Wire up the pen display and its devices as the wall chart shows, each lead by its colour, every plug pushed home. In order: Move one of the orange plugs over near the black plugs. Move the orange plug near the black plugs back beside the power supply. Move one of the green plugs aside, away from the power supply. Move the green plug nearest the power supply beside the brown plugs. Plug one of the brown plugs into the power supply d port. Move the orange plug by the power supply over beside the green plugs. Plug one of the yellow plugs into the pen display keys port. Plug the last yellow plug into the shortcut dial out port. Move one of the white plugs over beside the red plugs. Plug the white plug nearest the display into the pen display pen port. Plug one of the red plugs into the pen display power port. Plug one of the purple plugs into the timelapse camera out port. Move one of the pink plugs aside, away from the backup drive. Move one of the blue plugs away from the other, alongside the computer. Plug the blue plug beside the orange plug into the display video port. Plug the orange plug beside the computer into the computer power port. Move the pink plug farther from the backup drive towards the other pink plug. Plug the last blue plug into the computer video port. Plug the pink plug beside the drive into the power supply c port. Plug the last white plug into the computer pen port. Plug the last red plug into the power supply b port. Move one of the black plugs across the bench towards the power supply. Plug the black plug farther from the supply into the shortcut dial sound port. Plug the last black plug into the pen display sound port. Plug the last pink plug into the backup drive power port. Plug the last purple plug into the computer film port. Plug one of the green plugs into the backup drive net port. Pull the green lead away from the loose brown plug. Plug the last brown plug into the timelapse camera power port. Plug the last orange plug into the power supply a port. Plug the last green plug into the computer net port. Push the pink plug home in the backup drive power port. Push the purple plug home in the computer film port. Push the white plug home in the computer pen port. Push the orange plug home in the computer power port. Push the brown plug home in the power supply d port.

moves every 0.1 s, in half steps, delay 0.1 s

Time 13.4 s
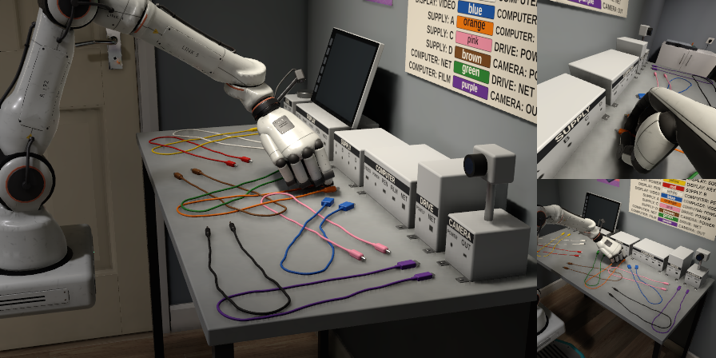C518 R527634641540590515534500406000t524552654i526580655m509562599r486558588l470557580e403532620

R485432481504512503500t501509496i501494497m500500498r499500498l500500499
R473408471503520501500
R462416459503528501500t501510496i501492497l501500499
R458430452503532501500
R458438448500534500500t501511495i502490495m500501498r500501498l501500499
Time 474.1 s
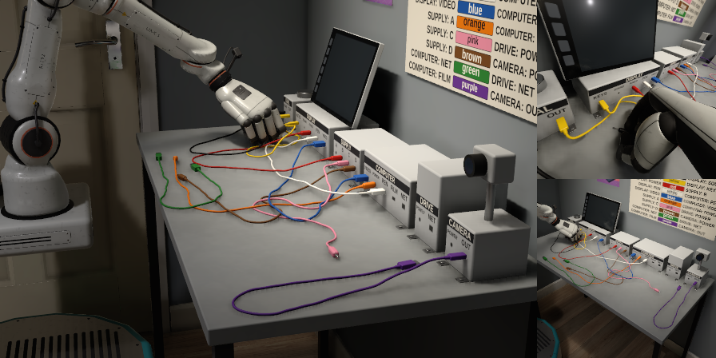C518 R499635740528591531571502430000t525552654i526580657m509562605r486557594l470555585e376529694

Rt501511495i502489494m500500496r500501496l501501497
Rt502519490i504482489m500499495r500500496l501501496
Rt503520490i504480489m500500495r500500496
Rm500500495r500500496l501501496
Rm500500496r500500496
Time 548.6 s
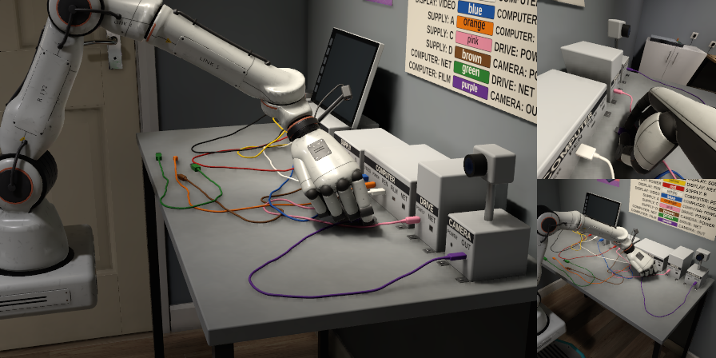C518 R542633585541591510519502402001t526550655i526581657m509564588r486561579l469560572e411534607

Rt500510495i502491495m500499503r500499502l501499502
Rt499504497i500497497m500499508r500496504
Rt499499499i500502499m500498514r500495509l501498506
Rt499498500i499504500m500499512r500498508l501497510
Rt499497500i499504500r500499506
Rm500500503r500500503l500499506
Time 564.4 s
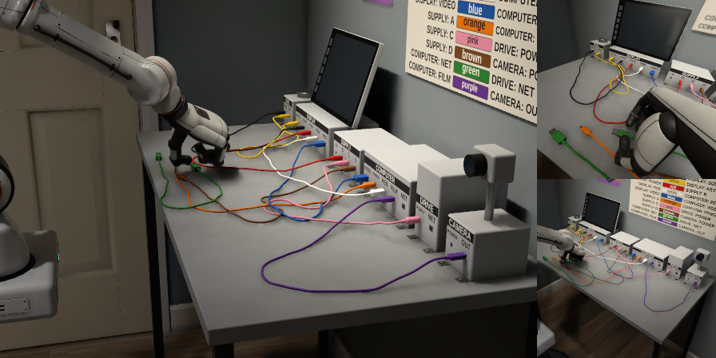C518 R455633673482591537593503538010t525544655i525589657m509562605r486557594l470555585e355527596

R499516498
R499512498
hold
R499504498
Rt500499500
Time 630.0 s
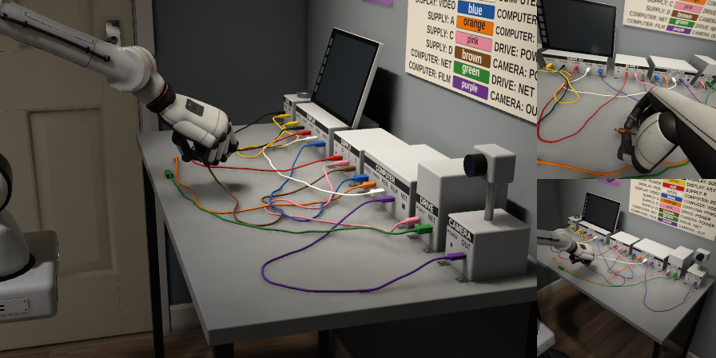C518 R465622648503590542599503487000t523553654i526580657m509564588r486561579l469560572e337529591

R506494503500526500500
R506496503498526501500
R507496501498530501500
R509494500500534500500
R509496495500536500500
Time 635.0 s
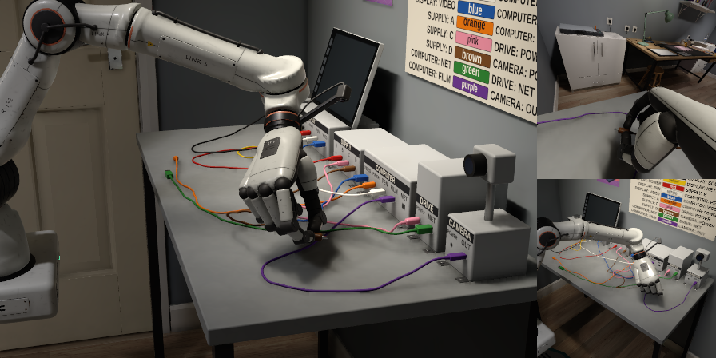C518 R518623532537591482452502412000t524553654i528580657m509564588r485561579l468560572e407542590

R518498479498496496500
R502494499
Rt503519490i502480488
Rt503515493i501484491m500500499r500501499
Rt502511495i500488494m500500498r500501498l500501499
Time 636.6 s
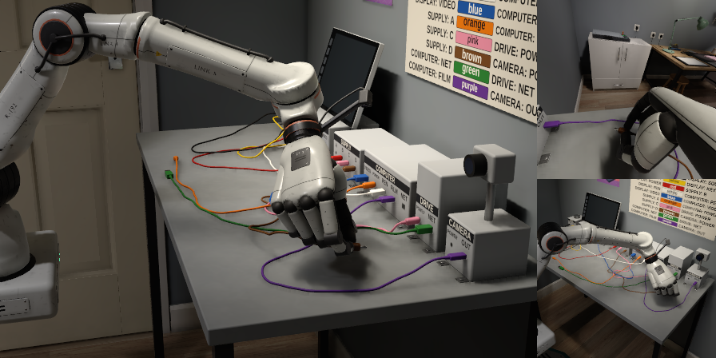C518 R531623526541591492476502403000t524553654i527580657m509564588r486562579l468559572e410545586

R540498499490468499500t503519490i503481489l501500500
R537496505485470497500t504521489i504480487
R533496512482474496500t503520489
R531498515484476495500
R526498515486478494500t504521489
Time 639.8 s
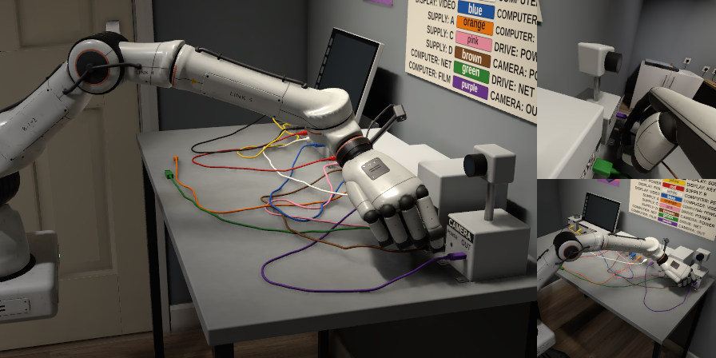C518 R563627533546588492517482403000t524552654i526580657m509564588r486561579l468559572e424557586

R504494503
R506494503
R506496503
hold
R498496501
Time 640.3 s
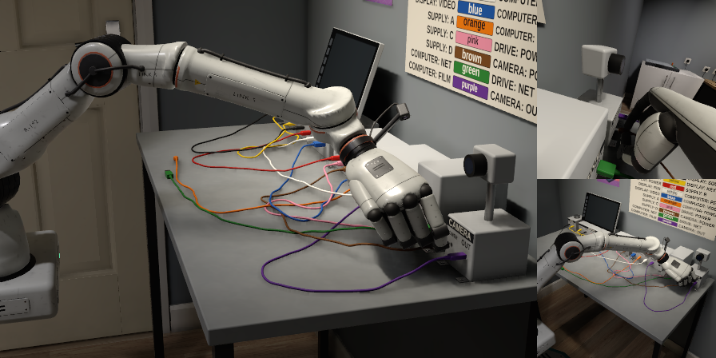C518 R565626534546588492517482403000t524552654i526580657m509564588r486561579l468559572e425558586

hold
R498496501
hold
R503498501
R508498502
R508498502
Rt503511495i502489494
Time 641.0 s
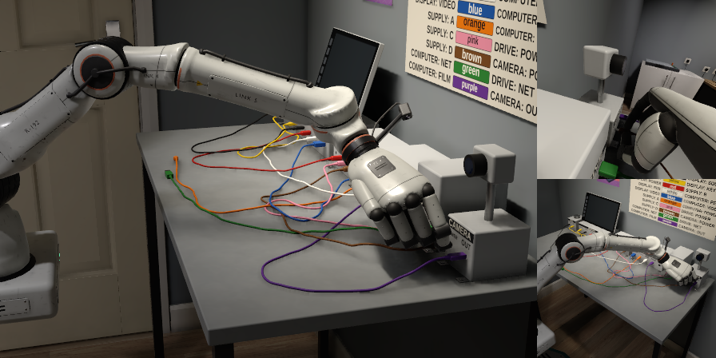C518 R566626534546588492517483403000t523553654i526580657m509564588r486561579l468559572e426559586

Rt503513494i502487493
Rt504515493i503485491
Rt504518491i504482490
Rt504519491i504481489
Rt504521489i504480488
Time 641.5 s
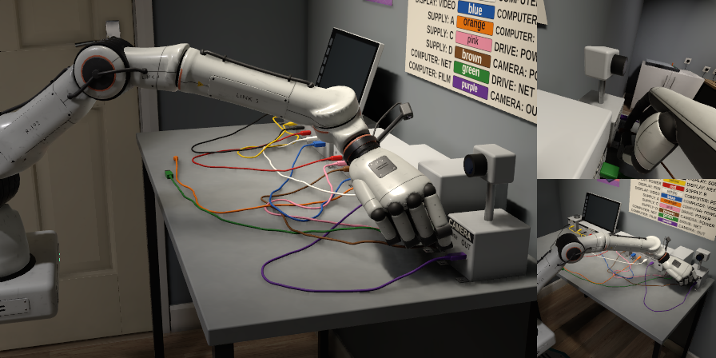C518 R566626534546588492517482403000t523553654i526580657m509564588r486561579l468559572e426559586

R500498504
R503498505
hold
hold
hold
R507500508
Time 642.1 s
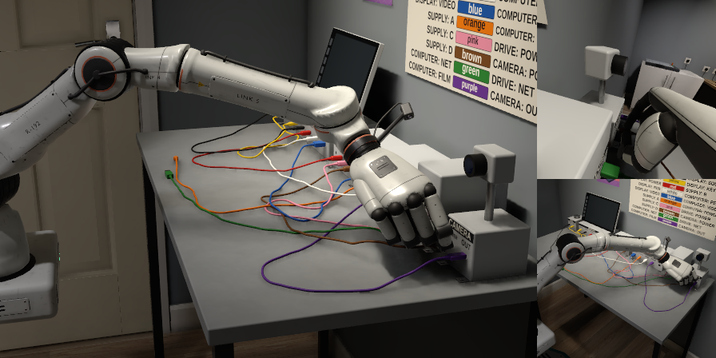C518 R566626534546588492517483403000t524553654i526580657m509564588r486561579l468559572e426560586

R510500510
R510500510500498500500
hold
hold
hold
R510500510
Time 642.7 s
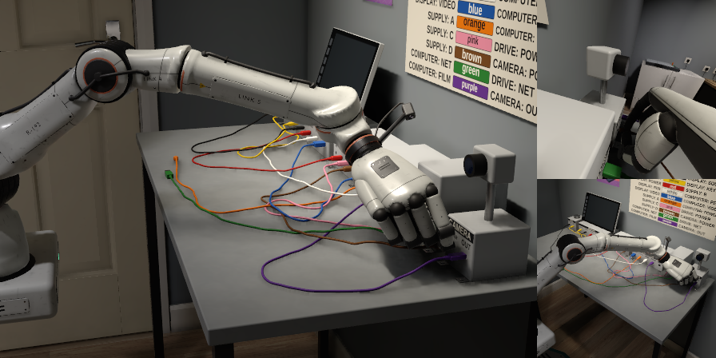C518 R567626534546588492517483403000t523553654i526580657m509564588r486561579l468559572e427561586

R513500511
hold
hold
hold
R505500509
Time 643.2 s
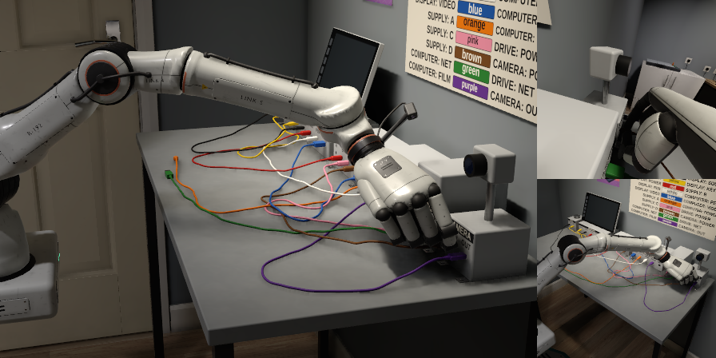C518 R568626535546588492517483403000t522553654i526581657m509564588r486561579l468559572e428562586

hold
R507500510
R510500510
hold
hold
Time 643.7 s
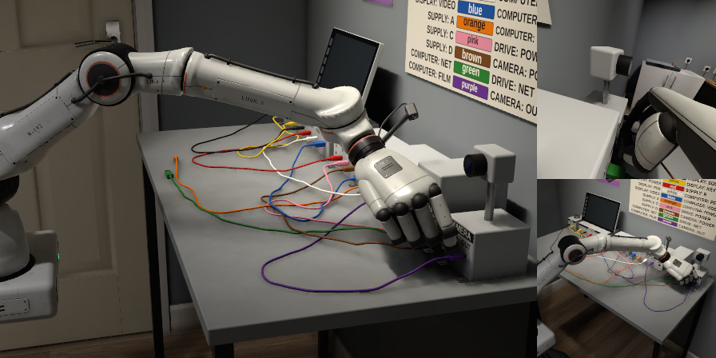C518 R568626535546588492517483403000t522553654i526581657m509564588r486561579l468559572e428562586

R503498505t504515493i503484491
R498498501t501505498i501494497
R497498499t500499500i500501500
hold
Rt500498500i500502500
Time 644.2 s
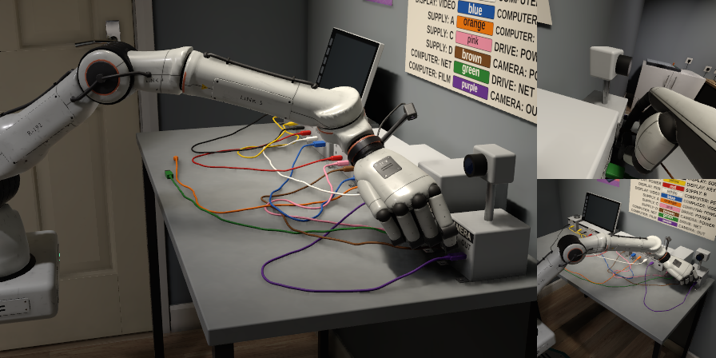C518 R568626535546588493518483403000t522552654i526582657m509564588r486561579l468559572e427561586

Rt500498500i500502500
Rt500495500i499505499m500499503r500499502l500499502
Rt502495500m500498509
Rt502497501m500497510r500497508l501499506
Rm500498510r500498506l502496506
Rt501500501i500499500m500500508r500496506l502498508
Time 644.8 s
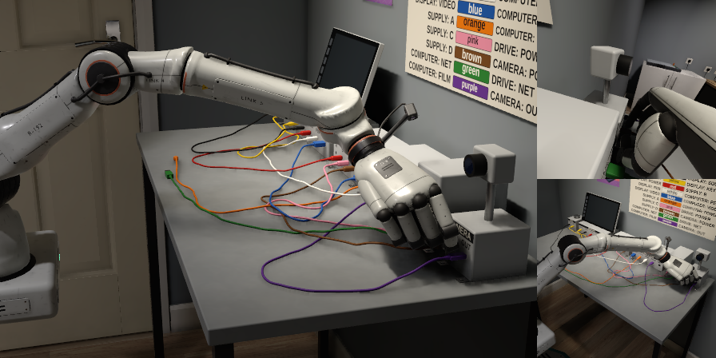C518 R568626534546588493518483403007t523547654i525588656m509561598r486558585l469558576e428561586

Rt501500500i500499500m500501505r500498505l501499506
Rm500501503
Rm500500502r500500503l500500503
R490486499503500501500r500501502
R464456492511496503500r500501502
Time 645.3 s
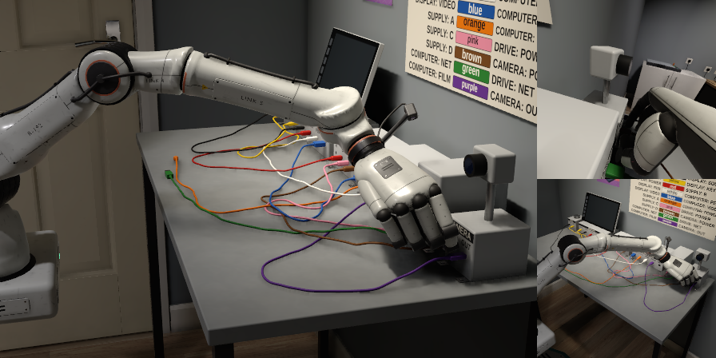C518 R568626534546589493518483403007t524547655i525587657m509562605r486556592l469555584e427561586

R435430489516492505500r500501502
R411430500522494506500
R407448518522502506500
R425460543514512504500
R451470556505516504500
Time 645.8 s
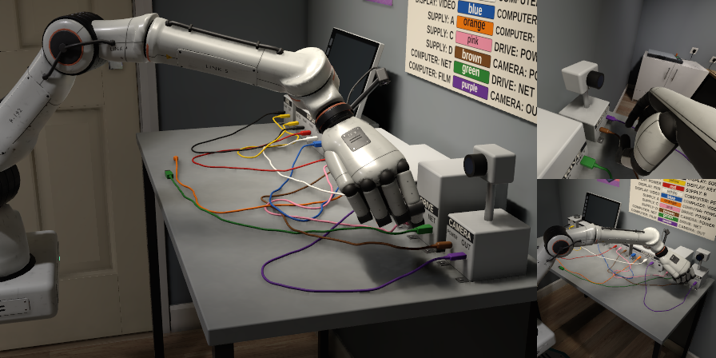C518 R549612536543590507519499402007t524547655i525587657m509561605r486557594l469556585e409544586

R469480553502516504500
R481486535502512504500
R491494516
R497496506
R498498501
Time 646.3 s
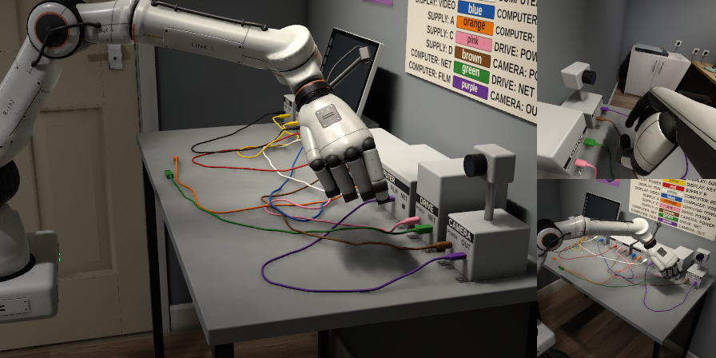C518 R543608545543590504509500400007t524547655i525587657m509561605r486557594l469555585e407542590

hold
R488498507500494500500t500499500i500501500
R456500524500474500500
R426500540500454500500
R410500548500446500500
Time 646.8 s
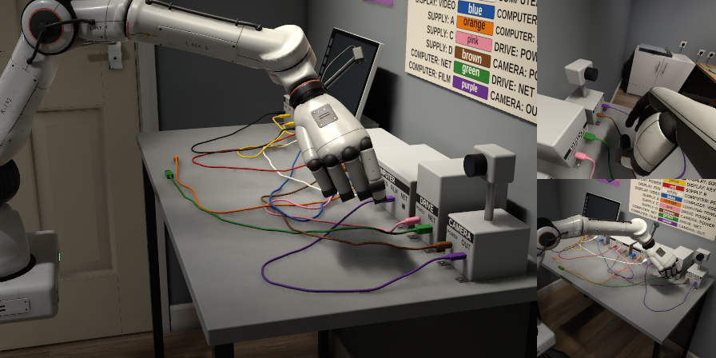C518 R537609549541591509522500402008t524546655i525588657m509562605r486557594l469556585e395535591

R408502549500444500500i500499500
R419502544503450501500
R431502537503456501500
R437502534501460502500
R440502532501462502500
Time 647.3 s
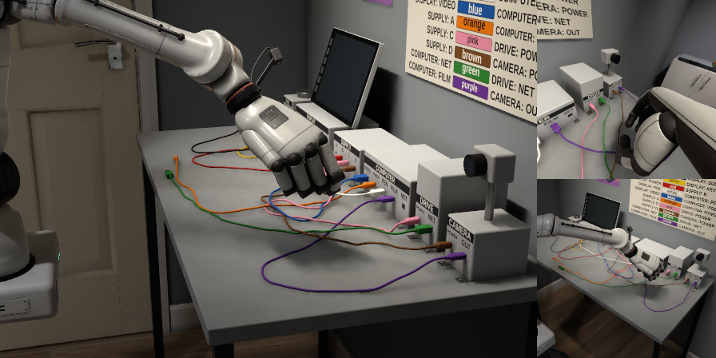C518 R515610562533591526563499422008t524546655i525588657m509562605r486557594l469555585e372528593

R441502534504462503500
R443500533504462503500
R441500534503460501500
R438502536503460501500
R433502541503456501500
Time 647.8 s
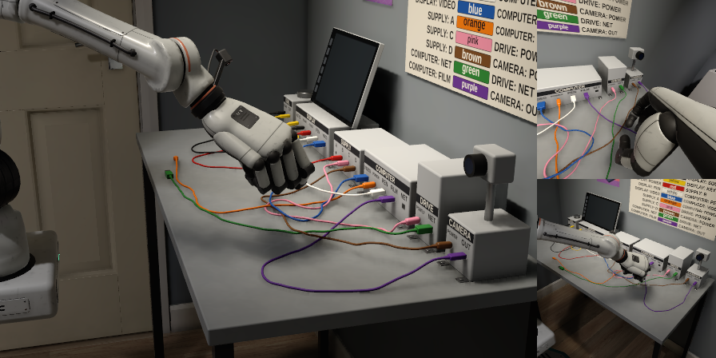C518 R499611571521591536586500449008t524546655i525587657m509562605r486557594l469555585e360527596

R428502543503452501500
R419502548503446501500
R413502554503442501500
R417502552504444503500
R445500532504462503500
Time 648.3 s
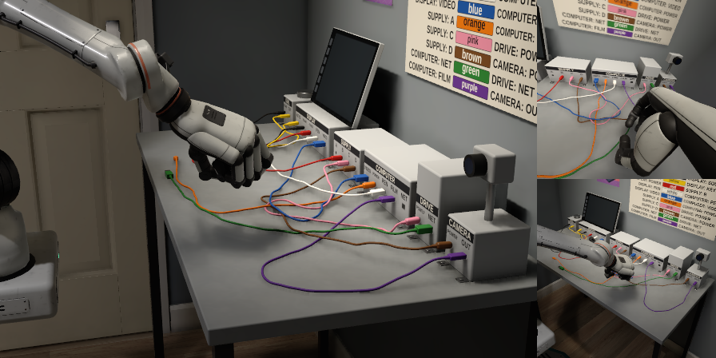C518 R477612584504591541600498494008t524546655i525587657m509562605r486557594l469555585e352527600

R479500511
hold
R500500500502498504500
hold
hold
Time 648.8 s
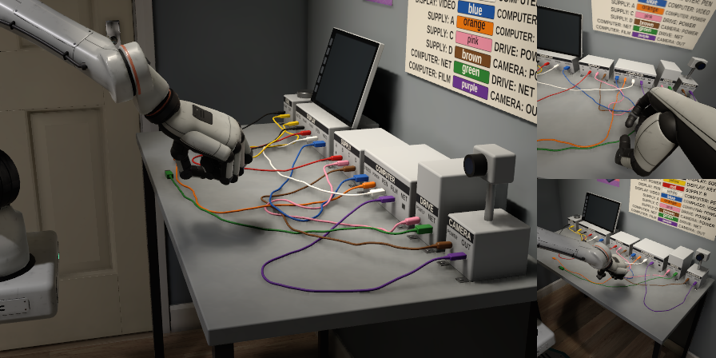C518 R471612587498591542600500506008t524546655i525587657m509562605r486557594l469555585e353527600

B500504500
B499513500
B499523500
B499533500
B498541501
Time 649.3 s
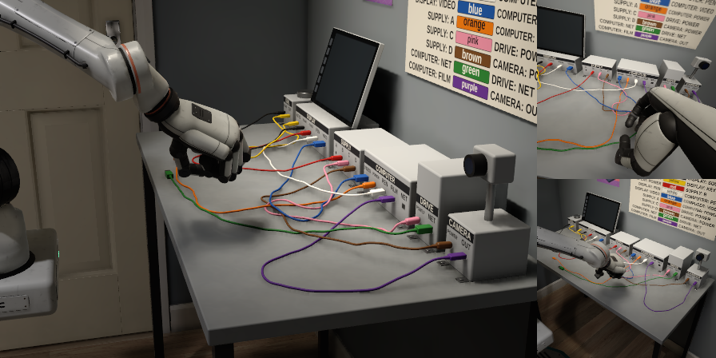C518 R470612594497591542600500506008t524546655i525587657m509562605r486557594l469555585e351527609

B497549501
B497555500
B497560500
B497564501
B496568501
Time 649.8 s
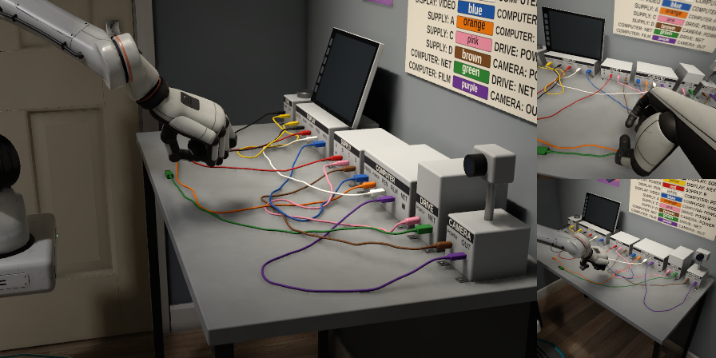C518 R461612622497591542600500506008t524546655i525587657m509562605r486557594l469555585e342527638

B496568501
B496568501
B497566500
B497563500
B497558501
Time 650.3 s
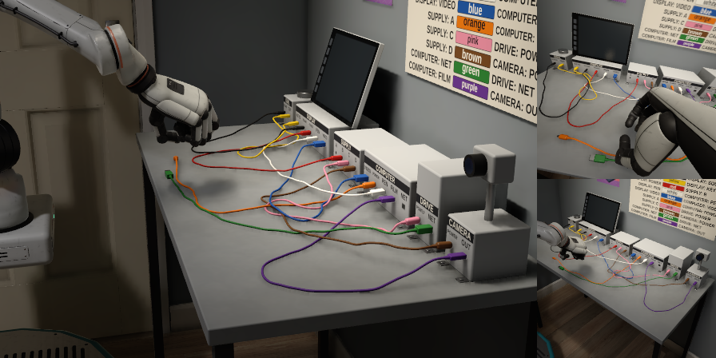C518 R451612658497591542600500506008t524546655i525587657m509562605r486557594l469555585e332527673

B497552501
B498544500
B498536500
B498526500
B499517500
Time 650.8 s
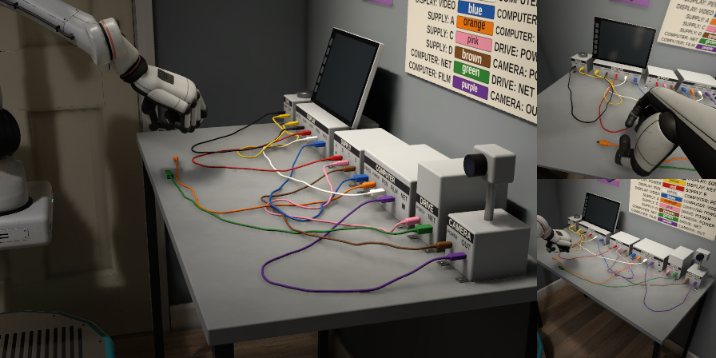C518 R444612682497591542600500506008t524546655i525587657m509562605r486557594l469555585e325527695

hold
hold
hold
hold
hold
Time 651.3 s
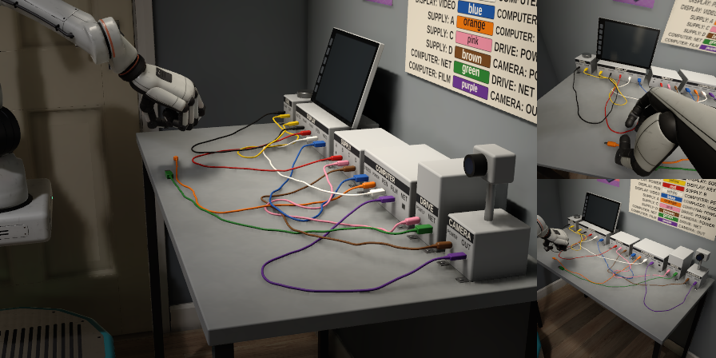C518 R443612684497591542600500507008t524546655i525587657m509562605r486557594l469555585e325527696

R500526500
R501550497
R503550496500502500500
R501536497
R500518500
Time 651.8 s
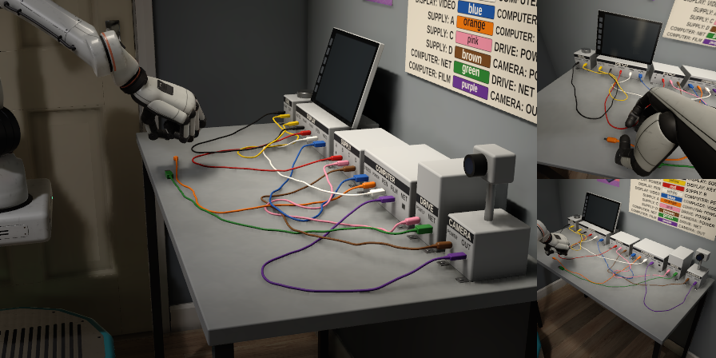C518 R444620683497591542600500506008t524546655i525587657m509562605r486557594l469555585e328527694

hold
hold
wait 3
R500500500
R500502500
hold
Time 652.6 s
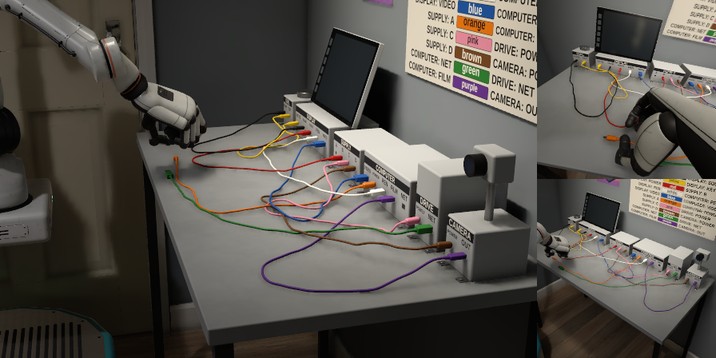C518 R444622683498591542600500506008t524546655i525587657m509562605r486557594l469555585e328527694

hold
hold
R498512517489498501500
R495526532476496502500
R492530536473496501500
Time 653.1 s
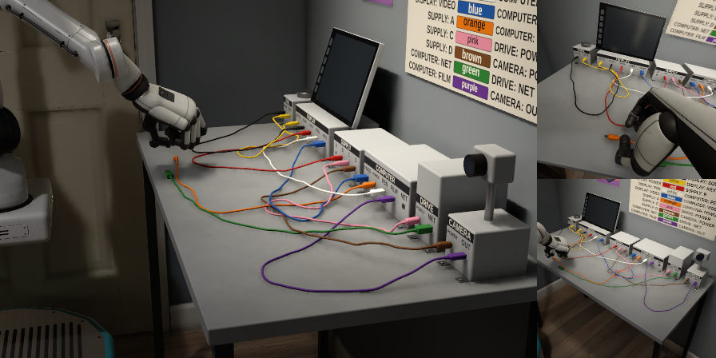C518 R443626686496594534600502507008t524546655i525587657m509562605r486557594l469555585e326527695

R493528529477496499500
R497526515486498499500
R499524507
R499518503
R498514501500500500500
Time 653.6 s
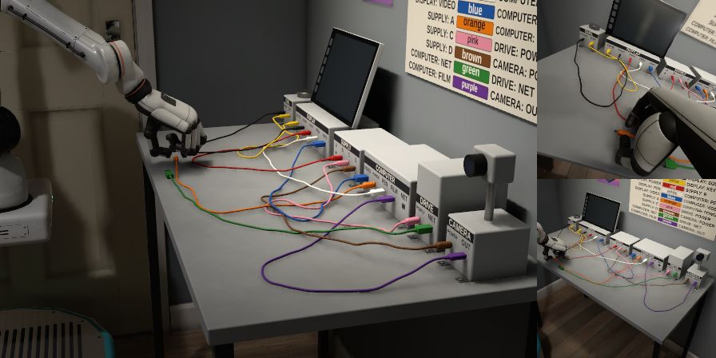C518 R442633690496597523600502509008t524546655i525587657m509562605r486557594l469555585e324527695

hold
R499502498
hold
R500500500
Rt500503500i500497500
Rt500505500i500495500
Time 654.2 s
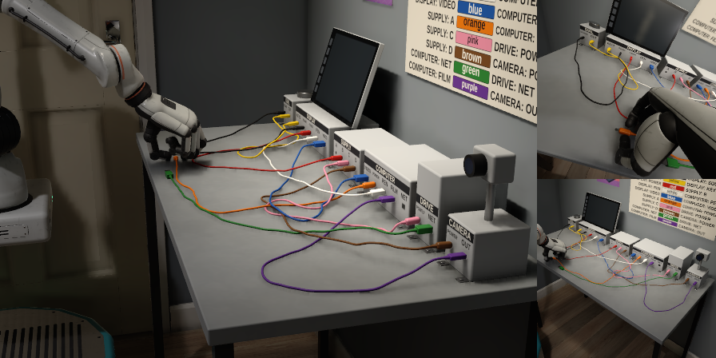C518 R442634690496597523600502509008t524546655i525587657m509562605r486557594l469555585e324527695

Ri500495500
Rt500503500i501495500
Rt500503500i501495500
Rt500503500i501494500
Rt500502498i500496497m500500499r500500499l501500499
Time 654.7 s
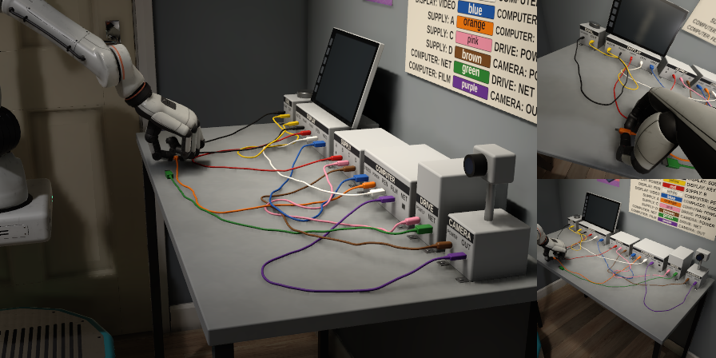C518 R442634690496597523600502509000t524551655i526581658m509561605r486557594l469555585e324527695

Rt502510494i502489493m500500496r500500496l501501496
Rt503518490i504483489m500499495
Rt503519490i504482489m500500495r500500496l501501496
Rt502520491i500481489m500500495r500500496l501501496
Rt503521490m500500495r500500496
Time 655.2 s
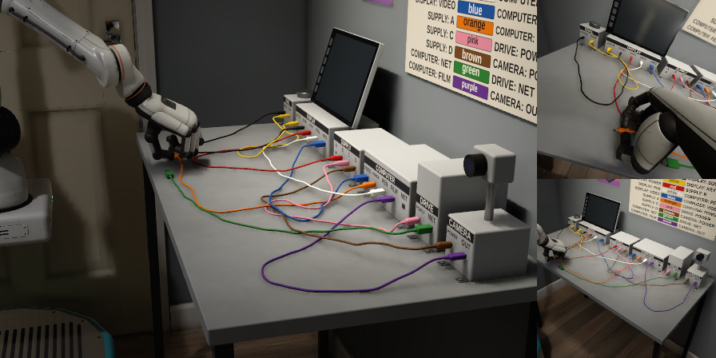C518 R442634690496597523600502509000t524552653i530579656m509561600r486557589l470557580e324527695

Rm500500496r500501496l500501497
Rt505520490i504480488m500500496r500501496l500501497
Rm500500496r500501496l500501497
hold
R500494500m500501497r499501497l500501497
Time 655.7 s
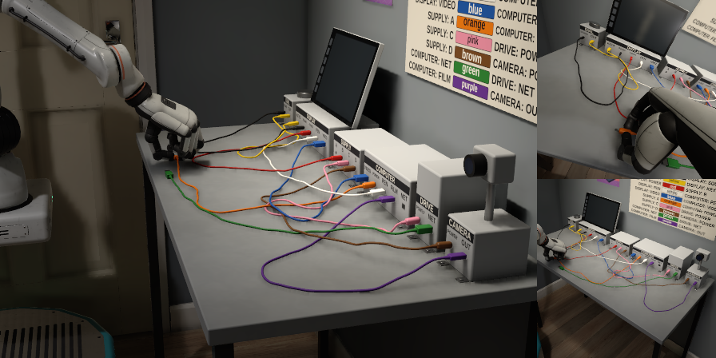C518 R442634690496597523600502509000t523552654i527579657m509561592r486558583l470558575e324527695

R500488500
R499484498
R499484498m500502498r500502499l500500499
hold
hold
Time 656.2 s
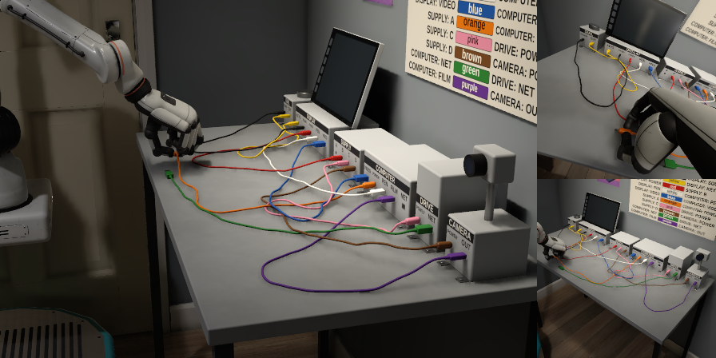C518 R442631690496597523600502508000t524552654i527579657m509564589r486560580l469559572e323527696

hold
R507494510507514501500
R516488517512528501500
R518486520513532500500
R519486522514532497500
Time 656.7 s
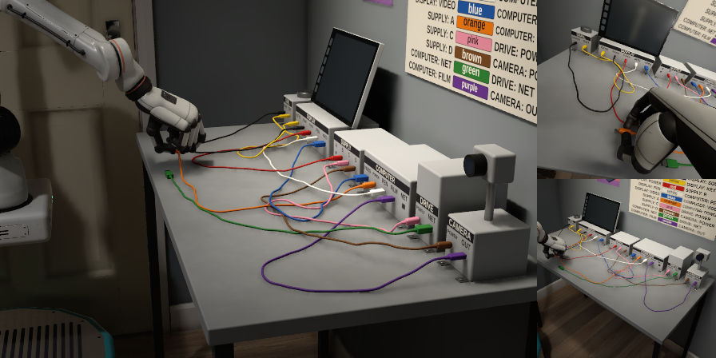C518 R445629693499596529600503495000t524552654i527579657m509564589r486560580l469559572e321527696

R519488522514532497500
R518488520514532497500
R520490516512532496500
R522490511507532496500
R523492506504532498500
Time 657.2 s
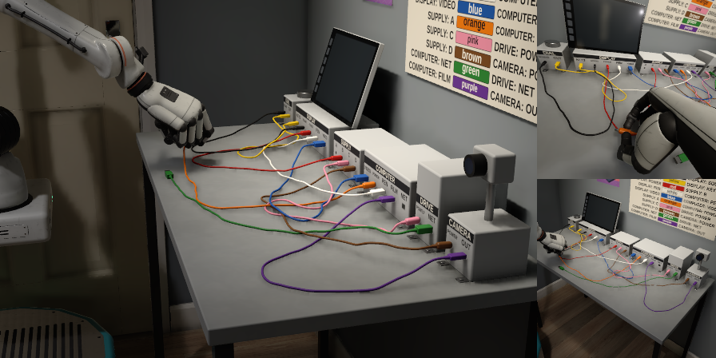C518 R451626698511591539594503466000t524552654i527579657m509564589r486560580l469559572e318528695

R524494503502528499500t506520490r499501499
R523496501501526497500
R522496499501526497500
R522496499500526500500
R524496498498526501500
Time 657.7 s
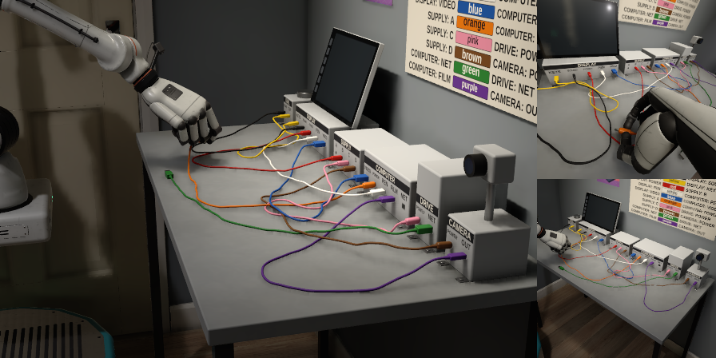C518 R458625699522590537582503443000t524552654i527579657m509564589r485561579l469559572e320527694

R526496497500528500500
R529496496499530498500
R529496496499532498500
R532494496499536498500
R536494494498536501500
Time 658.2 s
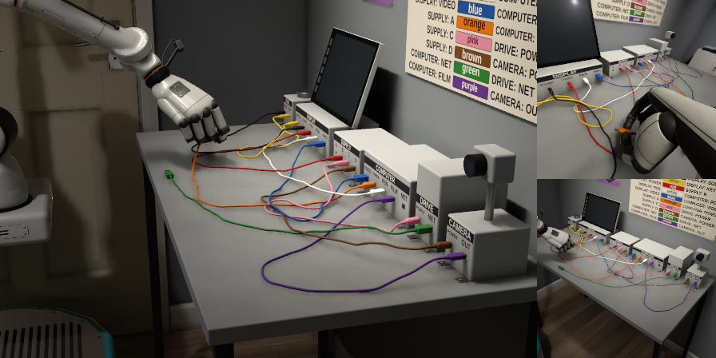C518 R466624698531590529563503423000t524552654i527579657m509564589r485561579l469559572e328527693

R540496490498536501500
R547496482500536500500
R555496471500536500500
R563496457500534500500
R571498446499532498500
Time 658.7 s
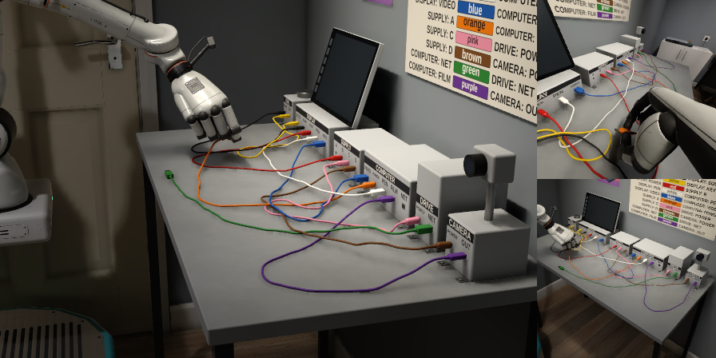C518 R479623692539591517534503406000t524552654i527579657m509564589r485561579l469559572e346528696

R574498440496530497500
R572498441493524495500
R573500442485516490500
R571502446481510485500
R561504453480504484500
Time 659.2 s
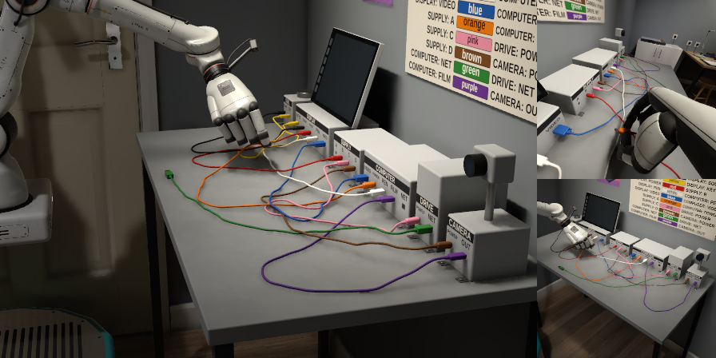C518 R500622676545589502513496401000t524552654i527579657m509564589r485561579l469559572e368535697

R546504464480500484500
R532502476483498486500
R524500485490498490500
R511500492494500494500
hold
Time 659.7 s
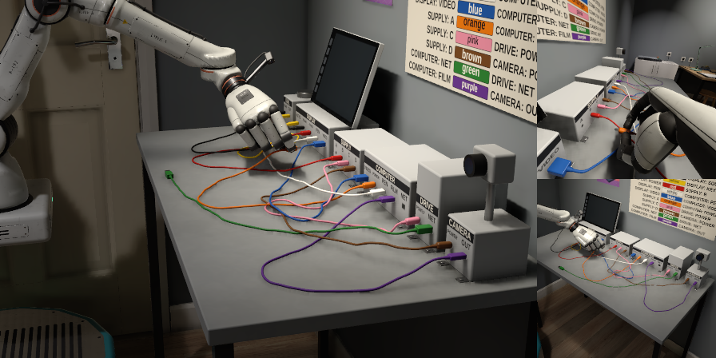C518 R512623668554584491512482402000t524552654i527579657m509564589r485561579l469559572e374539697

hold
R497498499499500498500t507520490i503480487
hold
hold
R498498501
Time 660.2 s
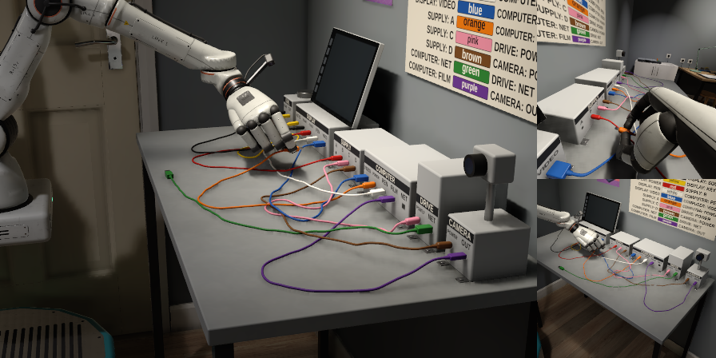C518 R512623667555583490511481403000t527552654i526579656m509564589r485561579l469559572e374539697

Rt504521490i504481489
R518502504499494503500
R548508508497484506500
R561512512494480510500
R552510513495480507500
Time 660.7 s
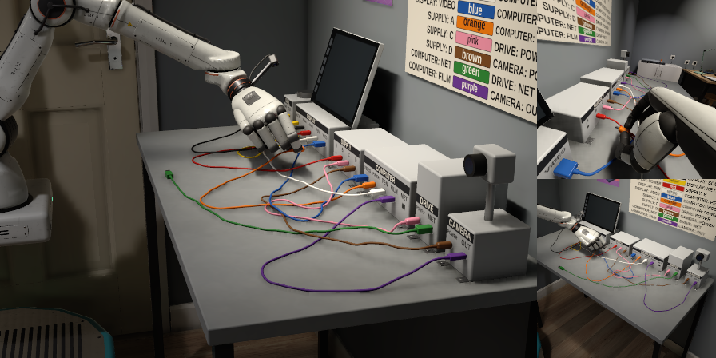C518 R519625669552585493519480404000t527552655i526579656m509564588r485561579l469559572e380543697

R540504510496484505500
R530502504496488502500
R522502504498492501500
R517502502498494501500
R510500501
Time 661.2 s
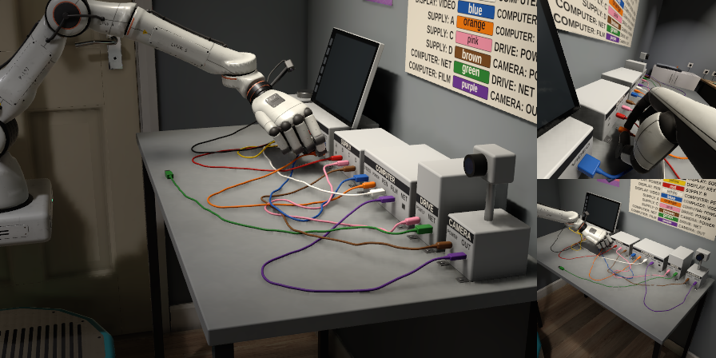C518 R528627672549587496531478408000t527552655i526579656m509564588r485561579l469559572e385547697

R503498501500498500500
hold
hold
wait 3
R497496499t503521489i504481488
hold
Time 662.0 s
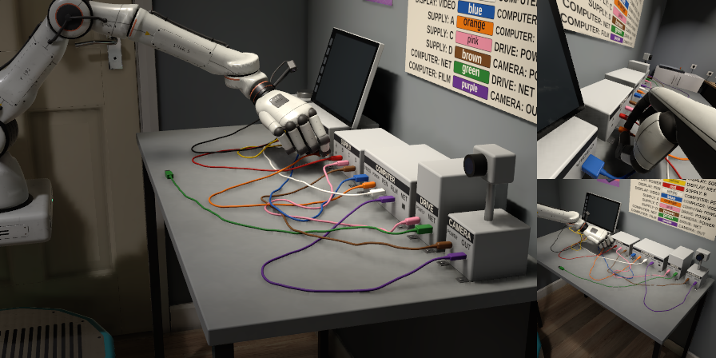C518 R529627672549587496533477408000t527552655i526579656m509564588r485561579l469559572e386547697

hold
hold
R502500499
R506500499
R506500499
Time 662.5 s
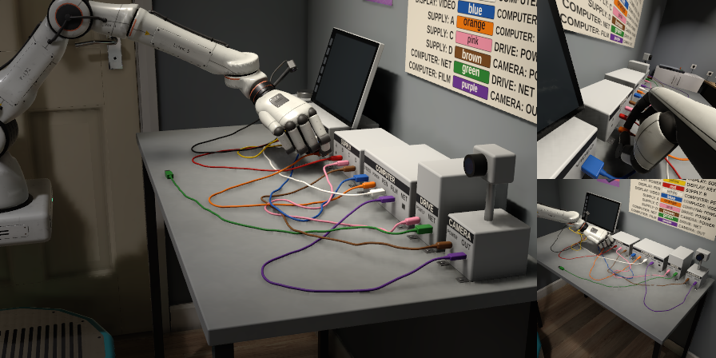C518 R530627672549587496533477408000t527552654i527579656m509564588r485561579l469559572e386547697

R504500500
R502500499
hold
hold
R505496502
